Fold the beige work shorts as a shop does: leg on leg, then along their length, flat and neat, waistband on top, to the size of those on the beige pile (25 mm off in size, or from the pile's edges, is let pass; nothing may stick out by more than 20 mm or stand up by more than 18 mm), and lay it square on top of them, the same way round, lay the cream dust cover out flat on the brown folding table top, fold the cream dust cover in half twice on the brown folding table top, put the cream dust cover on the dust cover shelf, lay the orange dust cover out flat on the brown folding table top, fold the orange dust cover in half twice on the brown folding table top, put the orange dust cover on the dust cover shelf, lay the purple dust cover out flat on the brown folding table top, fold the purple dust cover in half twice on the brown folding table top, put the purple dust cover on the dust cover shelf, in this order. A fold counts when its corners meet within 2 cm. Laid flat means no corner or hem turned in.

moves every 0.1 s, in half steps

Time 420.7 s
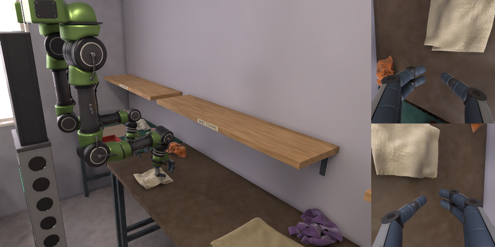C520 R474688581526586545568451554024t500479645i512519646m488520646e406625509 L435686636543590511424542450030t500524645i512477647m488478646e346625602

R520516508527464486500t500504500i500496500m500496500
R520516508527464486500t500501500i500499500m500500501
R520516508527464486500t500504499i500497499m500497499
R520516508527464486500t500502500i500499500m500498500
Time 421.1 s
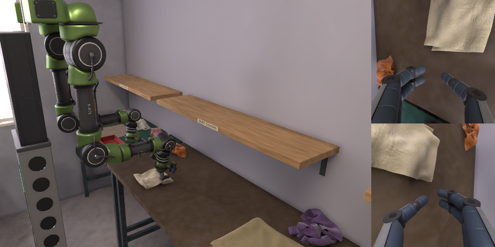C520 R477690582521576561553438558018t500483645i512516646m488517646e405625509 L435686636543590511424542450030t500524645i512477647m488478646e346625602

R520516508527464486500t500503499i500497499m500497499
R520516508528464487500t500507497i500494498m500494498
R520516508527464486500t500501500i500499500m500499500
R521516509528464484500t500504499i500497499m500497499
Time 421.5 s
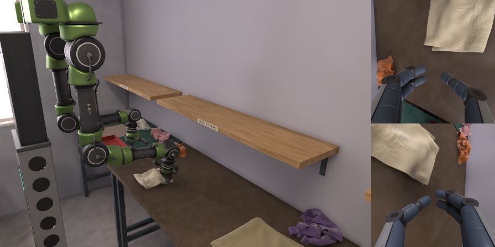C520 R481693584513565575537426557010t500487644i512513645m488514645e407625510 L435686636543590511424542450030t500524645i512477647m488478646e346625602

R521516509527464486500t500495502i500503501m500503501
R524516510527464486500t500497501i500503501m500502501
R521516509528464487500
R521516509528464487500t500499501
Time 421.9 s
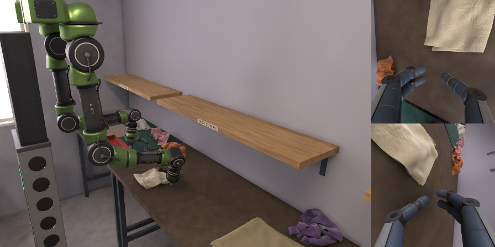C520 R484695586501552586520416550015t500484645i512515646m488516646e412625512 L435686636543590511424542450030t500524645i512477647m488478646e346625602

R521518509528464487500
R523516511527464486500
R523516511527466486500
R523516511527466486500
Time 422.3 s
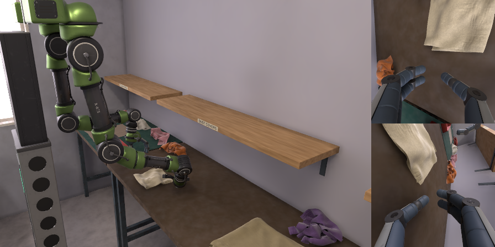C520 R487698588487539591505408540016t500483646i512515646m488516646e421624516 L435686636542590511424542450030t500524645i512477647m488478646e346625602

R523518511527464486500
R521516509525466487500
R516510505517476490500
R510504503510486493500
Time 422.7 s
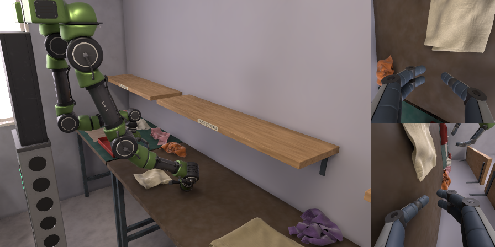C520 R491700590474528592493404527016t500483646i512515646m488516646e434621519 L435686636542590511424542450030t500524645i512477647m488478646e346625602

hold
hold
hold
hold
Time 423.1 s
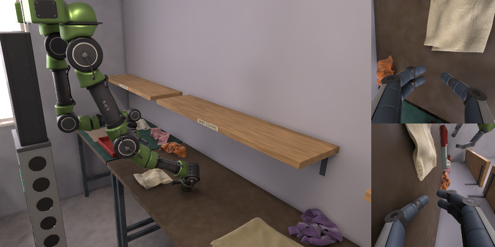C520 R491700590472528592492404526016t500483646i512515646m488516646e436621520 L435686636543590511424542450030t500524645i512477647m488478646e346625602

hold
hold
R496498498
hold
hold
